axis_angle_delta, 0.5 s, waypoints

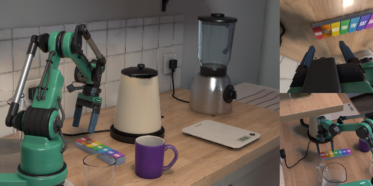R 344 -75 987, -22 20 -96, -78 -62 5, 67. Camera -972 -137 1450, 96 -7 -26, -7 -100 4

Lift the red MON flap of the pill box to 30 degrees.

position: -0.4 0.3 -3.4; rotation: -0.01 0.02 -1.00 0.5
